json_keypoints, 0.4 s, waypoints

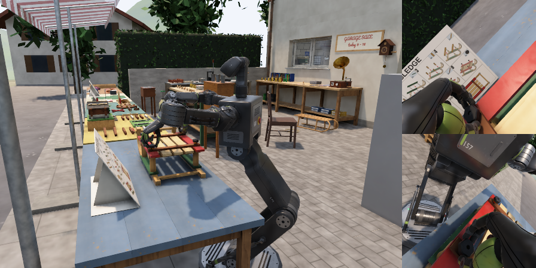R 411 -40 179, 1 0 -100, -87 49 -1, 27, tips 15 25 124, 24 67 126, 6 68 125, -10 40 66, -22 39 59. L 400 306 179, -1 -1 -100, -84 -54 1, 28, tips 16 -25 124, 24 -67 125, 6 -69 125, -10 -40 66, -21 -39 59. Base. Camera -390 1444 592, 40 -88 -25, -91 -41 0
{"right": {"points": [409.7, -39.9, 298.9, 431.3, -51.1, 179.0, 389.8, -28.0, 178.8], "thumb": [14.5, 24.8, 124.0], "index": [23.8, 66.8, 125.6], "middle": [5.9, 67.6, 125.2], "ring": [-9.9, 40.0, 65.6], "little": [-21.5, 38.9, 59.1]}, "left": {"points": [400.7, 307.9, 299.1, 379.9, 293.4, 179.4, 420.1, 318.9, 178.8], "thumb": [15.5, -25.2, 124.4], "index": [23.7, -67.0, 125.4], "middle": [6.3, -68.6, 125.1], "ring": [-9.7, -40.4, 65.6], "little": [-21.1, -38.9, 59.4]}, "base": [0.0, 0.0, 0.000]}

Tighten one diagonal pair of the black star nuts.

{"right": {"points": [410.4, -39.5, 298.5, 419.5, -51.9, 178.5, 403.6, -26.7, 178.4], "thumb": [19.5, 62.7, 109.0], "index": [20.8, 45.8, 118.6], "middle": [4.9, 49.6, 117.2], "ring": [-9.9, 40.0, 60.5], "little": [-20.5, 39.9, 56.0]}, "left": {"points": [399.5, 307.2, 299.2, 385.2, 303.3, 179.3, 414.0, 307.9, 179.2], "thumb": [18.5, -61.2, 109.4], "index": [20.7, -46.5, 118.0], "middle": [5.8, -48.9, 117.4], "ring": [-9.7, -40.4, 60.3], "little": [-20.1, -39.9, 54.2]}, "base": [0.1, 0.0, 0.000]}
